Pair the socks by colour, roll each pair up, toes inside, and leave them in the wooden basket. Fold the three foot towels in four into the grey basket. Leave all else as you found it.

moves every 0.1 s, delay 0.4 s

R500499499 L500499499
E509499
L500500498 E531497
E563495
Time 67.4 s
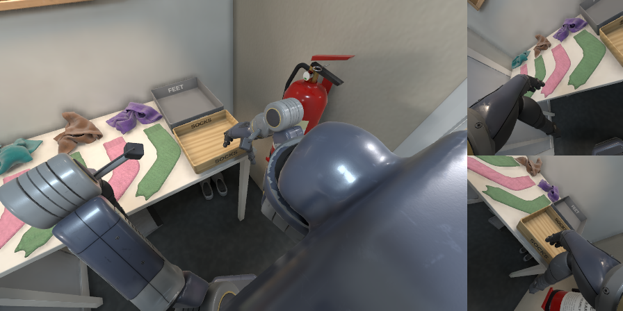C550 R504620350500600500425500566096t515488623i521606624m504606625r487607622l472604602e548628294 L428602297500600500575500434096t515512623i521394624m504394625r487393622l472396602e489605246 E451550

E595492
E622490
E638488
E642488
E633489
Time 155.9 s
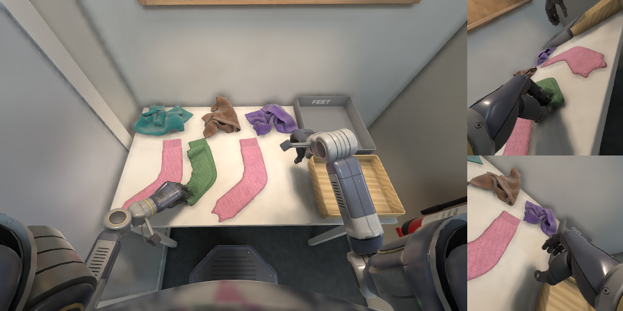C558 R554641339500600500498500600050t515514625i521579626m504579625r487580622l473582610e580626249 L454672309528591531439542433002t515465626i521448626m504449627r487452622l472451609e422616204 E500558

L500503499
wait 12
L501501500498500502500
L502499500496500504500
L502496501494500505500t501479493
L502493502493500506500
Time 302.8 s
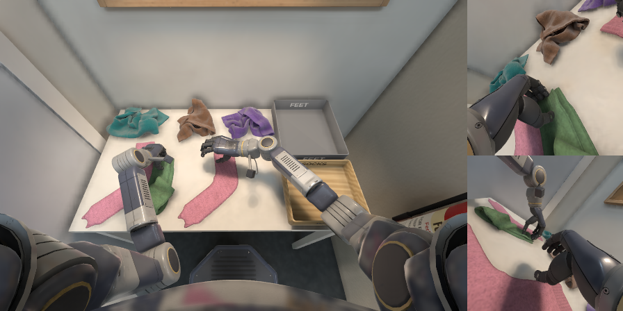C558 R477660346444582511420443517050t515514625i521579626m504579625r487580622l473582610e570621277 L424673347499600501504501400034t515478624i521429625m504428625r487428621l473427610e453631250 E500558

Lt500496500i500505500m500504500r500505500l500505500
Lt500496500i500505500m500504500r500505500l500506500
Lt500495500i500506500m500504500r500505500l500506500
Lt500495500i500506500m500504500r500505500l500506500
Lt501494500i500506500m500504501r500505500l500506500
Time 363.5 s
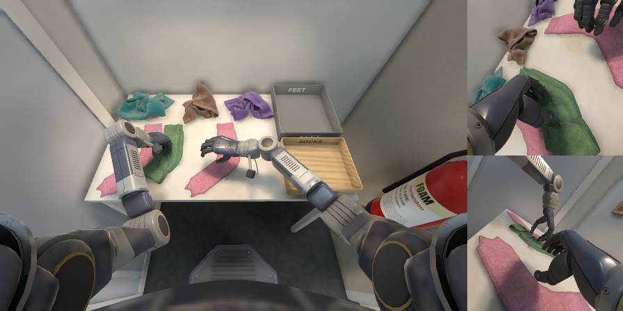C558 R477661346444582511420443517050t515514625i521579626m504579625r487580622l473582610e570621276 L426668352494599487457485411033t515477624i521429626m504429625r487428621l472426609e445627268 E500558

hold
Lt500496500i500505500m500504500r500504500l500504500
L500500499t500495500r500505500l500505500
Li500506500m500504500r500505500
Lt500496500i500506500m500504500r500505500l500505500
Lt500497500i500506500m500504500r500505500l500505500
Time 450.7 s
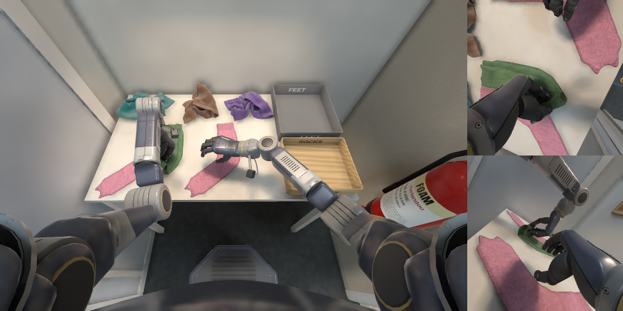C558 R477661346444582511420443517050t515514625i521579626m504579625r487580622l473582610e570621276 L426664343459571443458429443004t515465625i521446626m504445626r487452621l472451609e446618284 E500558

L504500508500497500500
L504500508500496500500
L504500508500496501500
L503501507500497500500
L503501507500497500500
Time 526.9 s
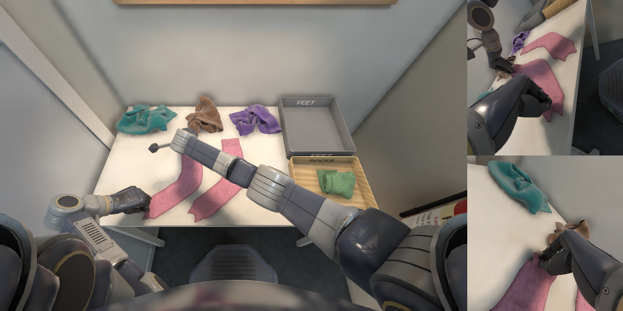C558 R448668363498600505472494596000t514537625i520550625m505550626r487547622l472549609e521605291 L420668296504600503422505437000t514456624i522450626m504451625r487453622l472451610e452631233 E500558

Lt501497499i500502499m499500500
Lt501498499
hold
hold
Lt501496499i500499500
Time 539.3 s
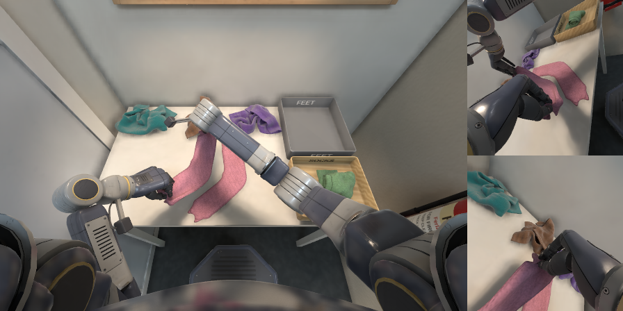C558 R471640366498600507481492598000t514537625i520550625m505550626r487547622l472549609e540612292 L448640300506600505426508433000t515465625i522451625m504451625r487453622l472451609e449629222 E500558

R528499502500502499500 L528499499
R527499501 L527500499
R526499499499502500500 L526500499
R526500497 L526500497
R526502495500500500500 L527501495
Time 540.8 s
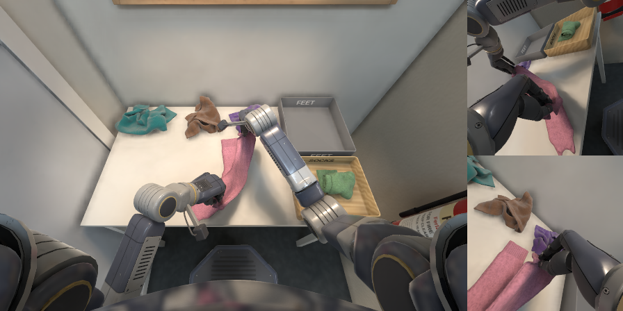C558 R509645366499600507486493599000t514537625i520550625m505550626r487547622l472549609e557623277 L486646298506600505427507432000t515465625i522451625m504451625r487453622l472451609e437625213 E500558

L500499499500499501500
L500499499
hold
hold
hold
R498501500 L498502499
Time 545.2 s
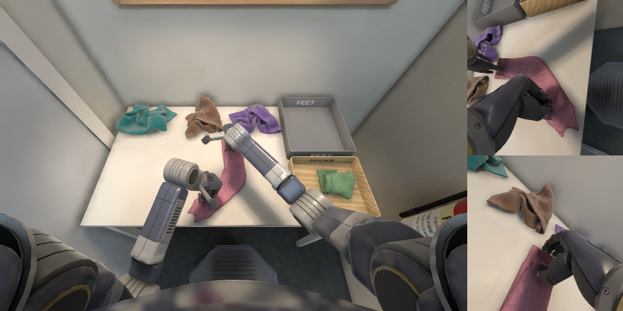C558 R494669371499600507486493599045t515516624i521577625m504577625r488577621l472579609e550621281 L477665305474593476431464437000t515464625i522451625m504452625r487454622l472451609e444631235 E500558

R500496502 L508506506495500506500
R500496502 L508507506496500505500
R500496502 L507508505496500505500
R500496502 L506509504496500504500
R500496501 L504506503498500503500
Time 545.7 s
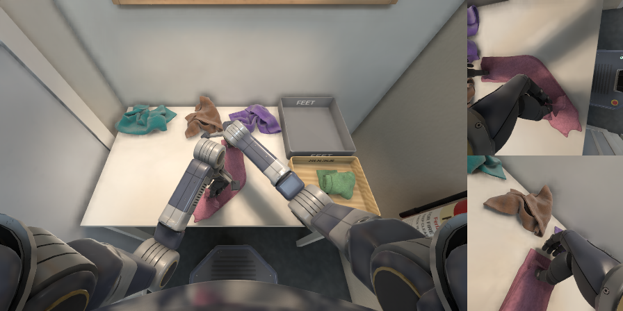C558 R493668373499600507486493599045t515516624i521577625m504577625r488577621l472579609e549620283 L482665310457582461439442445000t515464625i522451625m504452625r487454622l472451609e452631253 E500558

R500496500 L502503501
L501501499500500500500
hold
hold
hold
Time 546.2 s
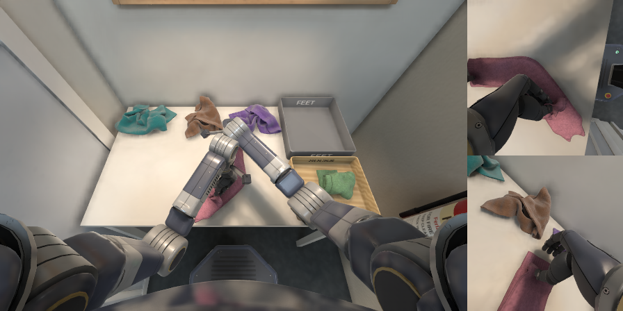C558 R493666374499600507486493599045t515516624i521577625m504577625r488577621l472579609e549619284 L485669312450574455445433450000t515464625i522451625m504452625r487453622l472451609e456629260 E500558

hold
hold
L499499499
hold
L499500499
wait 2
R500493499 L501499500i498509496r500499500
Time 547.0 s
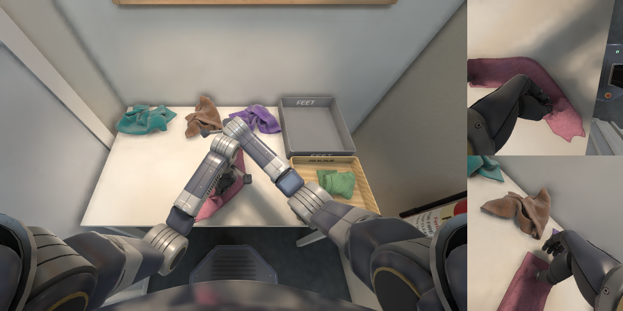C558 R493665374499600507486493599045t515516624i521577625m504577625r488577621l472579609e549619284 L485670312450574455445433450000t515464625i522451625m504452625r487453622l472451609e456629260 E500558

R500486499 L501498500501500499500t501488496i499504498m500499499r500495500l499496501
R500483500 L501497500t500498498i500491501m500491500r500488500l499491501
R500484499 L501498500501500499500t500506499i500488500m500488500r500485500l500485500
R500485499 L501498500501500499500t500508500i499485501m500487501
R500486499 L501498500501500499500i499492500m500492501r500494500
R500490499 Li500498500l501497500
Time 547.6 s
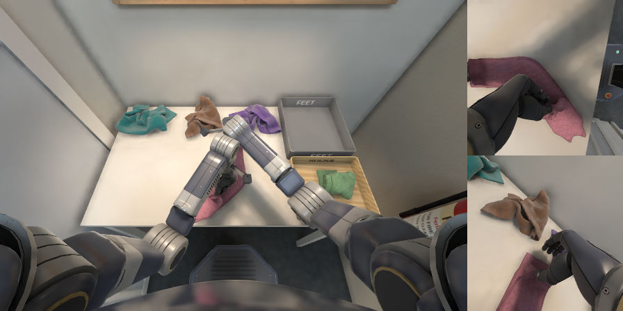C558 R493663374499600507486493599045t515516624i521577625m504577625r488577621l472579609e549619285 L485669313451575456445434450000t515463625i521450625m504451625r487452622l472450609e456629260 E500558

L500499499i500501499r500499500
Ll500499500
hold
hold
hold
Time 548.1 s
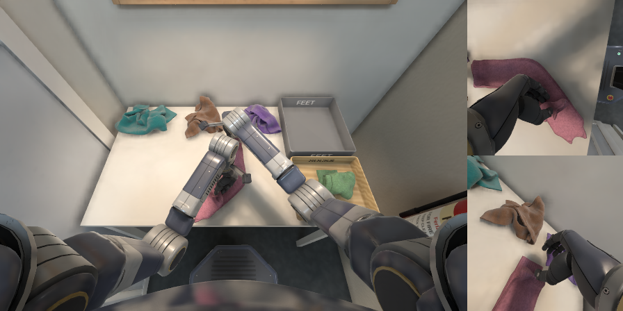C558 R493656375499600507486493599045t515516624i521577625m504577625r488577621l472579609e549618286 L486669313452576457443435449018t515469624i521436626m504436625r487437622l472435609e456629260 E500558

R504498497501499500500 L502499501501500499500t500504500i500496500m500496500r500495500l500495500
R508496494501498500500 L504499503
R513495490502497500500e513507491 L506499504502500498500
R516494488502497501500 L507499505502500498500
R518493487502496501500 L507498505503500497500
R519493487503496500500 L507497505503500496500
R519495486503496500500 L506495505504500496500
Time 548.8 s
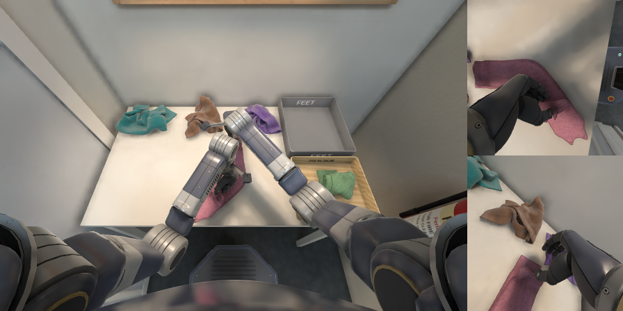C558 R495655374499600508485492599045t515516624i521577625m504577625r488577621l472579609e550619284 L487669314453577457443436448024t515473624i521434625m504433626r487433622l472431609e457629260 E500558

R519496486503496501500 L505492504505500495500
R520497485503494501500 L503491502505500494500
R520498485504493501500 L500492500505500494500
R520498485504492502500 L499492498505500495500
R520498485504492502500 L499491498505500495500
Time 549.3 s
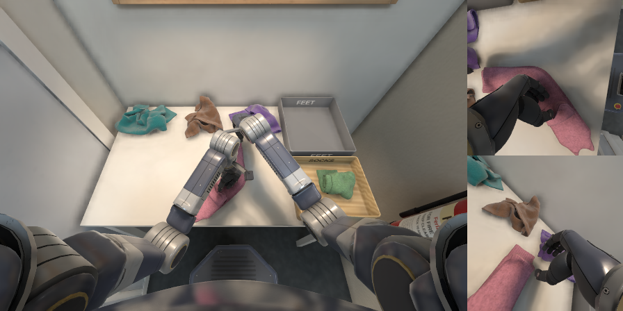C558 R504651367497599513478487597045t515516624i521577625m504577625r488577621l472579609e557624274 L491667318457582462439443445026t515474624i521433625m504432626r487432622l472429609e457629261 E500558

R521498485504492502500 L499491499505500494500
R520499484505492502500 L498491498505500494500
R520499484505493501500 L498492498505500495500
R519499484504493501500 L498493498505500495500
R518500483504492502500 L498494498505500494500
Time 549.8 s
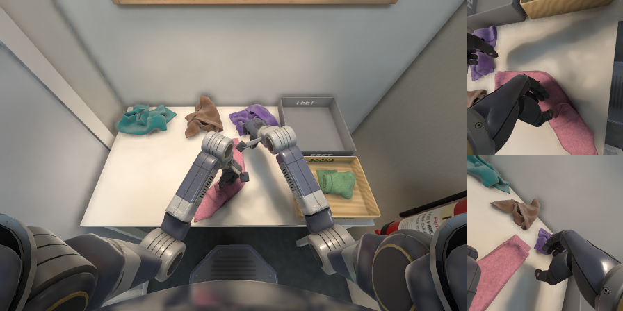C558 R516650360492598519466479592045t515516624i521577625m504577625r488577621l472579609e560629259 L492663318466589470434455440026t515474624i521433625m504432626r487432622l472429609e454630257 E500558

R517501482504491502500 L498495498505500494500
R517501481505490503500 L497496497505500495500
R517502480505489504500 L497497496504500495500
R516503479505488504500 L496497495505500495500
R515504479505488504500 L495497495505500494500
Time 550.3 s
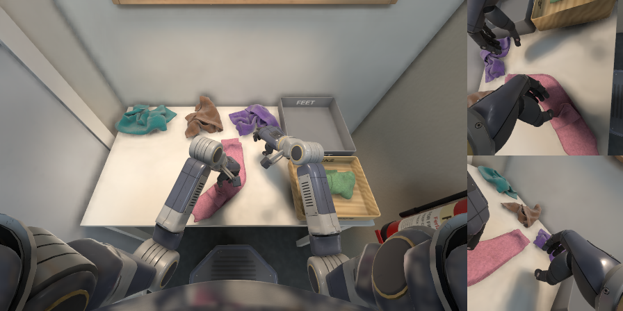C558 R526650352485595526454470584045t515516624i521577625m504577625r488577621l472579609e556632244 L491659318477595479430469436026t515474624i521433625m504432626r487432622l472429609e451631251 E500558

R512505479505488504500 L494498494505500494500
R510505478505488504500 L493498494505500495500
R507506477505488504500 L493498493505500495500
R505506478504487505500 L493499492505500494500
R504507479504487505500 L492499492504500495500
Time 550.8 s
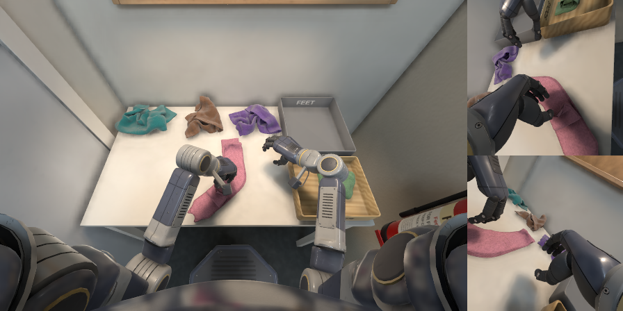C558 R534651342473591531442460571045t515516624i521577625m504577625r488577621l472579609e549631237 L490658317485598487427481434026t515474624i521433625m504432626r487432622l472429609e447632243 E500558

R504507481504489504500 L492499493504500496500
R502506484502491504500 L494499495504500496500
R501504488501493503500 L496500496503500497500
R500502493 L498500497
hold
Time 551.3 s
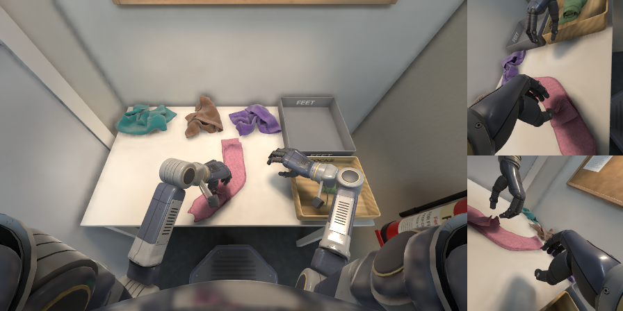C558 R538654330457585531431447550045t515516624i521577625m504577625r488577621l472579609e547631236 L486657314497600497426496433026t515474624i521433625m504432626r487432622l472429609e443631232 E500558

R500500499500500500500
hold
L499500499t500501500i500499500m500499500
L497500497
L495501494
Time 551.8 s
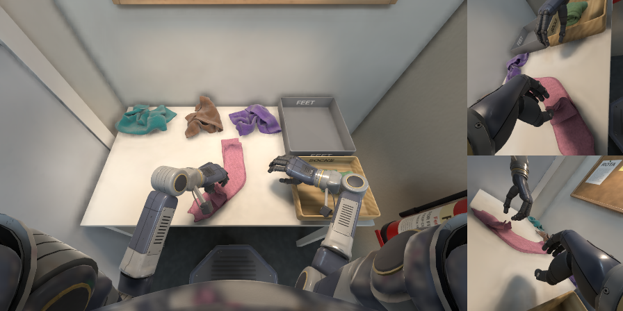C558 R539656324450582529429442541045t515516624i521577625m504577625r488577621l472579609e547631237 L485657313501600501426502433026t515474624i521433625m504432626r487432622l472429609e441630227 E500558

L494503492499500500500
L493504491
L493506491
L494507493
L496509495
L498510497499500501500
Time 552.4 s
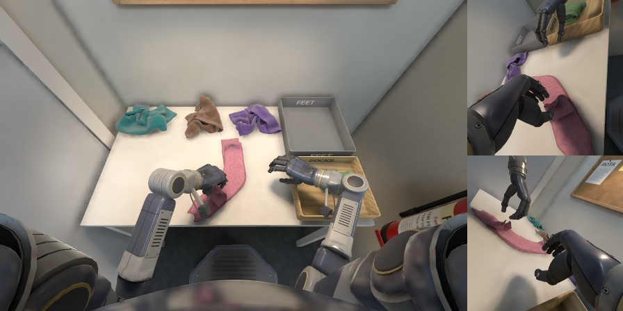C558 R539656324450582529429442541045t515516624i521577625m504577625r488577621l472579609e547631237 L483657311501600501426501433028t515474624i521432625m504431626r487432622l472429609e441629225 E500558

L499512499
L500512500
L502509500
L504505501
L507503505
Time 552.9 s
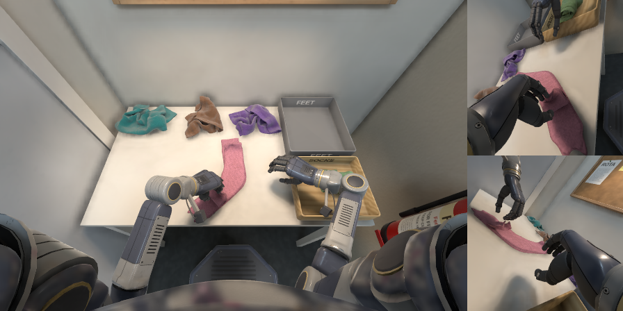C558 R539656325450582529429443541045t515516624i521577625m504577625r488577621l472579609e547631237 L480661308501600500426501433028t515475624i521432625m504431626r487432622l472429609e439628220 E500558

L509502508
L510502509
L511503509
L511503508
L509504507
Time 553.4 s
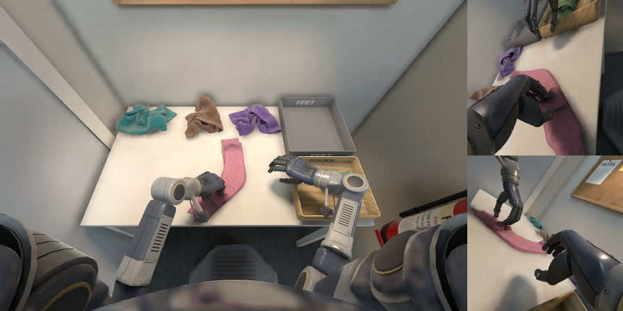C558 R539656325450582529429443541045t515516624i521577625m504577625r488577621l472579609e547631237 L482667309500600499426499433028t515475624i521432625m504431626r487432622l472429609e440628222 E500558

L506505505
L504506503
L502506501
L501505500
hold
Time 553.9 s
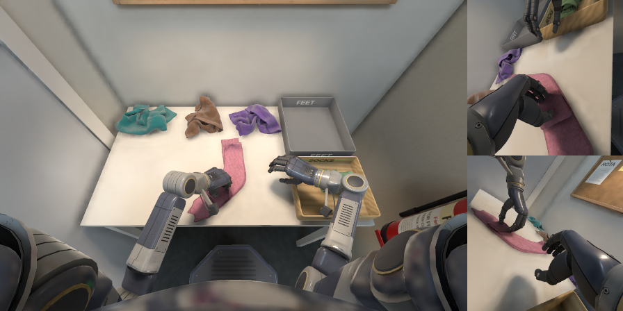C558 R539656324450582529429443541045t515516624i521577625m504577625r488577621l472579609e547631237 L488669314500600499426499433028t515475624i521432625m504431626r487432622l472429609e441630228 E500558

L500501499
hold
hold
hold
Lt501500500
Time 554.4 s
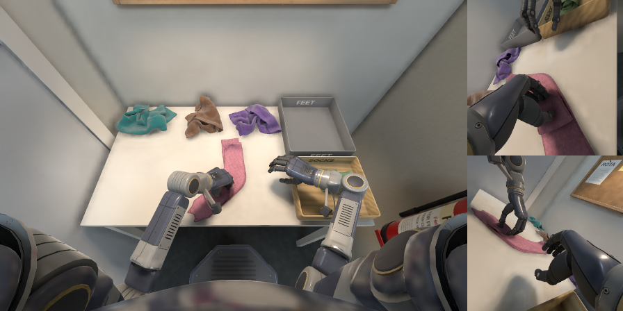C558 R539656324450582529429443541045t515516624i521577625m504577625r488577621l472579609e547631237 L489671315500600499426499433028t515475624i521432625m504431626r487432622l472429609e442630229 E500558

hold
Lt500495500i500504500m500506500r500506500l500505500
Lt500496500
Lt500496500i500505500m500506500r500506500l500505500
Lt500496500i500505500m500506500r500506500l500506500
Li500505500m500506500r500506500l500506500
Lt500496500i500505500m500506500r500506500l501506500
Lt500496500i500505500m500506499r500506500l501506500
Lt500495500i500505500m500506499r500506499l500506500
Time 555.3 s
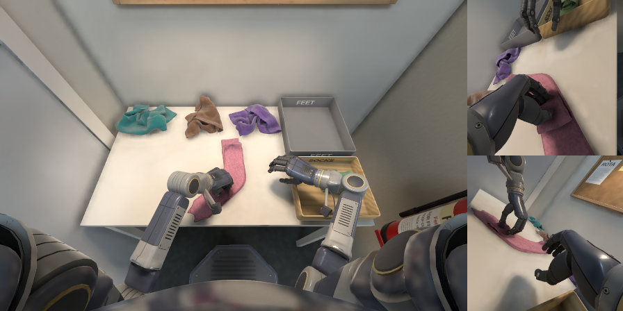C558 R539656324450582529429443541045t515516624i521577625m504577625r488577621l472579609e547631237 L489672315500600499426500433019t515471624i521436625m504438626r487438622l472435609e441630229 E500558

Lt500495500i500506500m500506500r500506499l500506500
Lt500495500i500506500m500505500r500506500l500506500
Lt500494500i500507500m500505500l500505500
Lt500494500i500507499m500505500
Lt500492499i500507498m500504499
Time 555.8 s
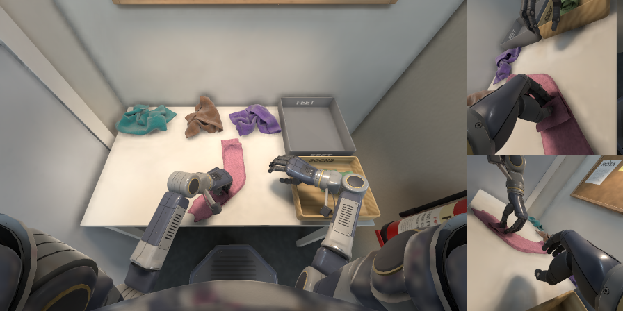C558 R539656324450582529429443541045t515516624i521577625m504577625r488577621l472579609e547631237 L489672315500600499426500433006t515466625i521443626m504446625r487447622l472444610e441630229 E500558

Lt500492498
Lt501487496i499508497m501505497
Lt501483494i499510496m501507496
hold
Lt501483494
hold
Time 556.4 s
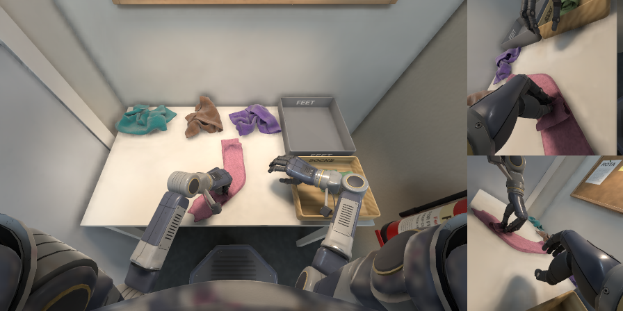C558 R539656324450582529429443541045t515516624i521577625m504577625r488577621l472579609e547631237 L489671315500600499426500433000t515463626i522449626m504450627r487453622l472451610e442630229 E500558

L499499499m501506497
hold
hold
hold
L499500498
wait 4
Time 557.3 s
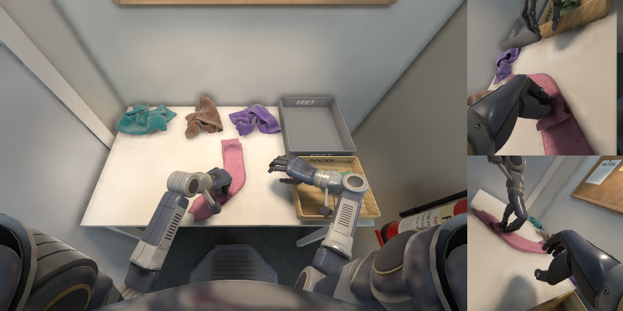C558 R539656324450582529429443541045t515516624i521577625m504577625r488577621l472579609e547631237 L489671315500600499426499433000t516463626i522449626m504450627r487453622l472451610e442630228 E500558

hold
L500499499
L500496499
L499494499
L498491498
L497488497
L496488495
L495489495
L493490494
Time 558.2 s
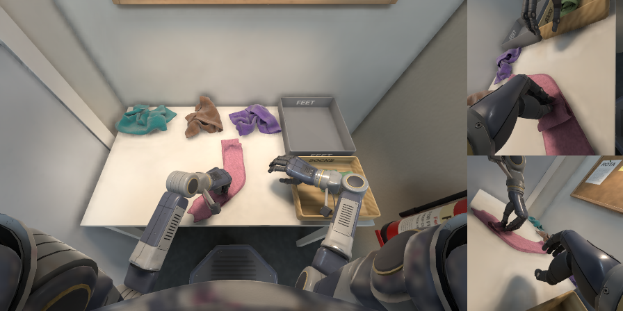C558 R539656324450582529429443541045t515516624i521577625m504577625r488577621l472579609e547631237 L488670315500600499426499433000t516463626i522449626m504450627r487453622l472451610e441630228 E500558

L492491493
L492493492
L492494492
L492496492
L494497494
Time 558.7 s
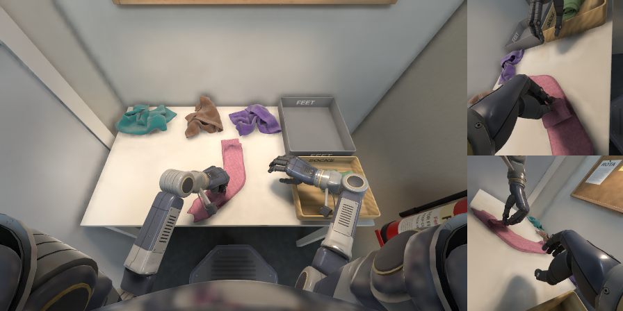C558 R539656324450582529429443541045t515516624i521577625m504577625r488577621l472579609e547631237 L486665313500600500426500433000t516462625i522449626m504451626r487453622l472451610e441630227 E500558

L497498497
hold
hold
hold
hold
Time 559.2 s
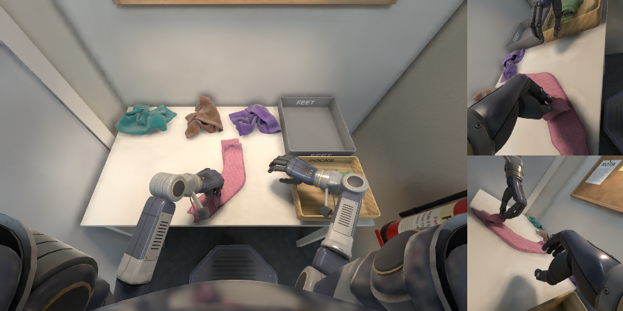C558 R539656325450582529429443541045t515516624i521577625m504577625r488577621l472579609e547631237 L482661309500600500426500433000t516462625i522449626m504451626r487453622l472451610e440629223 E500558

hold
L498500497499500502500
L496501496496500504500
L495501495494500506500
L494501494493500508500
L494502493491501510500
L495503494490501511500
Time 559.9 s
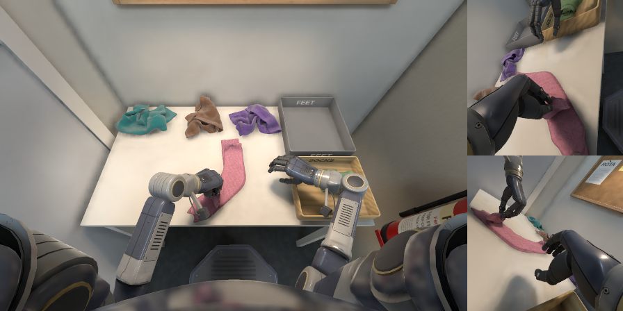C558 R539656325450582529429443541045t515516624i521577625m504577625r488577621l472579609e547631237 L481661308498600498426497433000t516462625i522449626m504451626r487453622l472451610e440629223 E500558

L496503495490500511500
L496502497491500511500
L497503497491500511500
L498503497490500511500
L499503498490500511500
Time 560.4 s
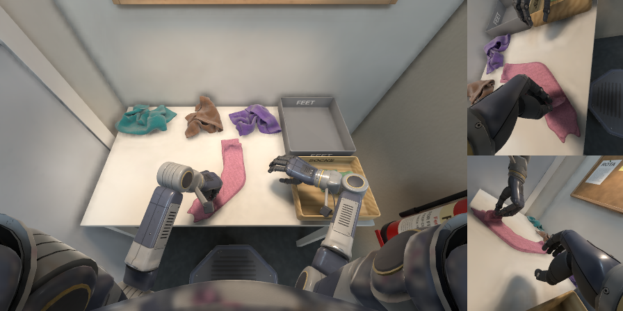C558 R539656324450582529429443541045t515516624i521577625m504577625r488577621l472579609e547631237 L478663305481597482428474436000t516462625i522449626m504451626r487453622l472451610e442631230 E500558

L499503499491500510500
L499503499491500510500
L500503499492500509500
L500502499494500507500
L500501499496500505500
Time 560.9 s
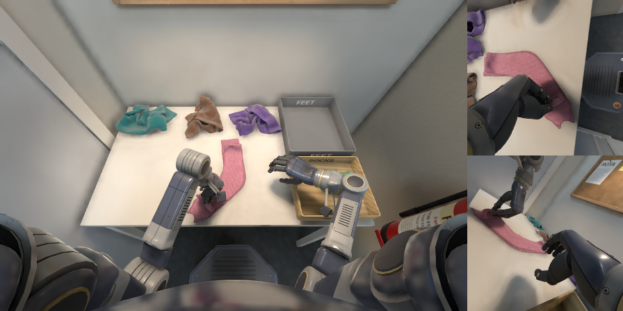C558 R539656324450582529429443541045t515516624i521577625m504577625r488577621l472579609e547631237 L476664304464587466435450442000t516462625i522449626m504451626r487453622l472451610e447632242 E500558

L500500499498500503500
L500500499
hold
hold
L500502499499500501500
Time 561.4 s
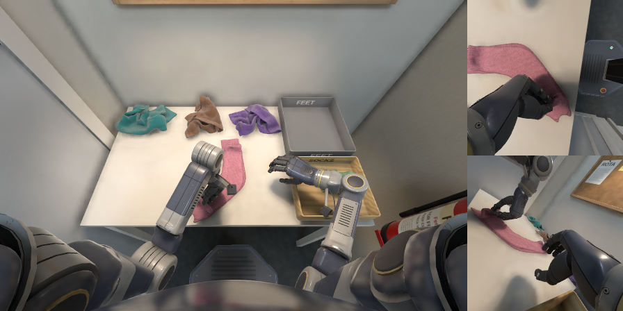C558 R539656324450582529429443541045t515516624i521577625m504577625r488577621l472579609e547631237 L475665303451575455445433450000t516462625i522449626m504451626r487453622l472451610e450631250 E500558

L500504500498500502500
L500505500497500503500
L500505500497500503500
L502503501498501503500
L503500502
L504499503499500501500
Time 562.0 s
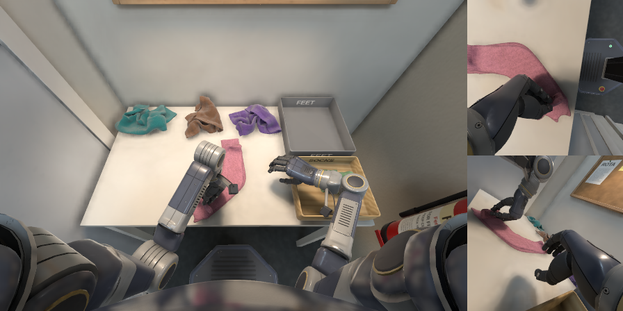C558 R539656324450582529429442541045t515516624i521577625m504577625r488577621l472579609e547631237 L475666303450573454446432451000t516462625i522449626m504451626r487453622l472451610e451631251 E500558

L506499504
L506499505
L506499505499500501500
L505499504
L505500504
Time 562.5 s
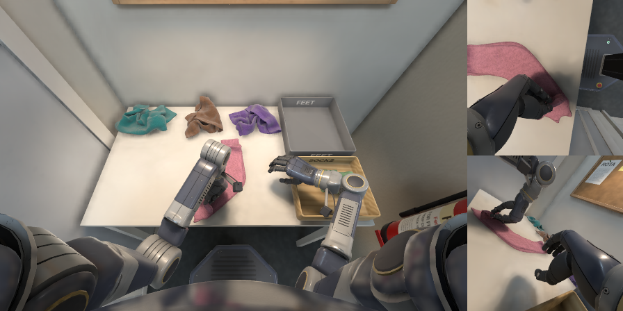C558 R539656324450582529429443541045t515516624i521577625m504577625r488577621l472579609e547631237 L476667304446569451449427454000t516462625i522449626m504451626r487453622l472451610e453630255 E500558

L505500504
L505501503
L505501503500500500500
L504502503
L503502503
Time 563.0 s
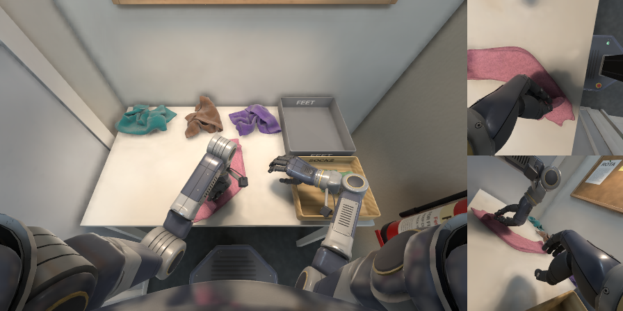C558 R539656324450582529429443541045t515516624i521577625m504577625r488577621l472579609e547631237 L480667307445567450450426455000t516462625i522449626m504451626r487453622l472451610e455629259 E500558

L502502501
hold
hold
L499499500
hold
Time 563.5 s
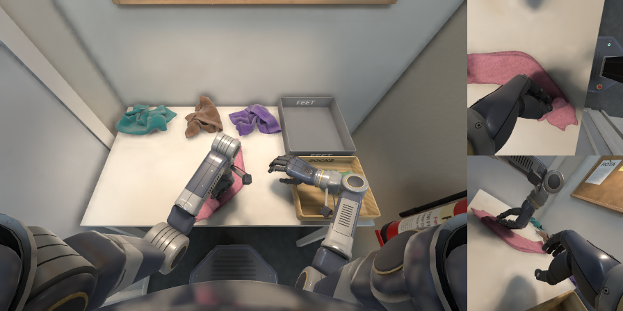C558 R539656324450582529429442541045t515516624i521577625m504577625r488577621l472579609e547631237 L482668309445567450450426456000t516462625i522449626m504451626r487453622l472451610e457629261 E500558

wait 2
L500500499
L501501500
L502502501
L503503502501500499500
L503503502
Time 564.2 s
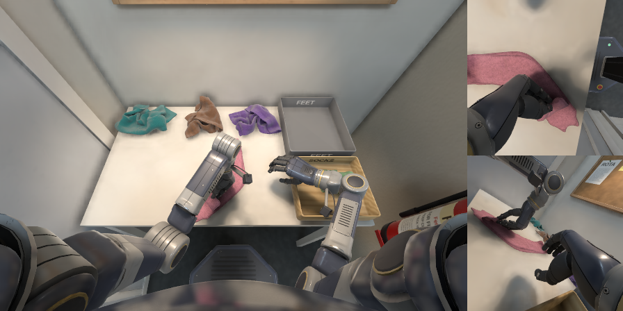C558 R539656324450582529429442541045t515516624i521577625m504577625r488577621l472579609e547631237 L482668310445567450450426456000t516462625i522449626m504451626r487453622l472451610e457628261 E500558

L502504501502500499500
L502504501502500498500
R499499499 L501503501502500497500
L501502501502500497500
L500502500502500498500
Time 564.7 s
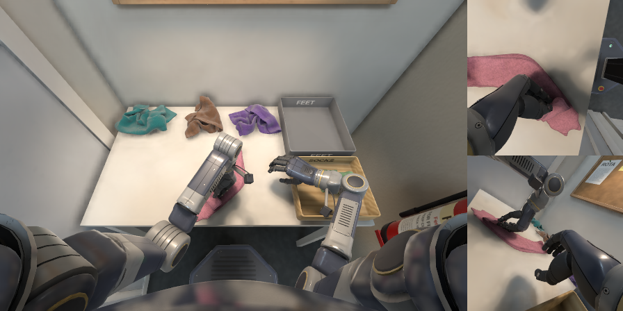C558 R539656324450582529429442541045t515516624i521577625m504577625r488577621l472579609e547631237 L484670311446568451449427455000t516462625i522449626m504451626r487453622l472451610e457628262 E500558

hold
hold
L500500499
hold
hold
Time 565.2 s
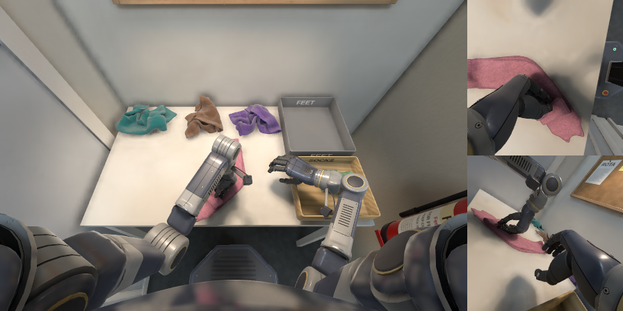C558 R539656324450582529429442541045t515516624i521577625m504577625r488577621l472579609e547631237 L485672312448572453446431452000t516462625i522449626m504452626r487453622l472451610e457629261 E500558

L500499499501500499500
L500498499t500489496i498505498m500501498r500497500l500497500
L499497499501500498500t499498498i499497500m500493499r500490501l500493500
L499497499502500498500t499504499i499489501m500489499r500491500l500488500
L499498499502500498500t499505500i500491500m500489500r500489500l500490500
L500498500t500505500i500494499m500491500r500494499
L500499500501500499500m500493501l500497500
Lm500494502
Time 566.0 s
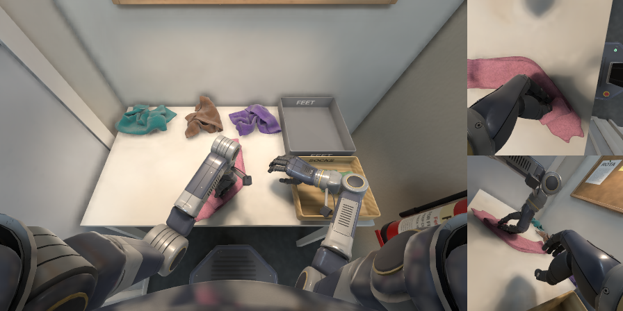C558 R539656324450582529429442541045t515516624i521577625m504577625r488577621l472579609e547631237 L485671312449573454445432452000t516462625i522448626m504451626r487451622l472449609e456629260 E500558

hold
Li500501500
L500500499t500505500i500495500m501490501r500495500l500495500
L501497500502500498500t500511500i500489500m501482501r500490500l501491500
L501494501504500496500m501481500r500490500l501491500
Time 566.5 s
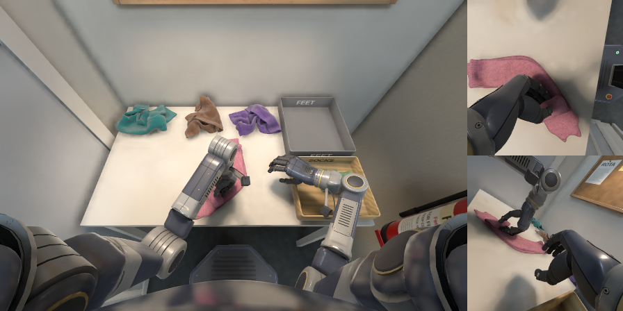C558 R539656324450582529429442541045t515516624i521577625m504577625r488577621l472579609e547631237 L485670312451576456443435450012t515467624i521439625m504440625r487439621l472437610e455629259 E500558

L501492500506500493500m500484500l500494500
L500489499507500491500
L499487499508500490500m499496501
L498485498509500490500m499506501
L498487497510500489500m499509500
L497490497510500489500m500508500
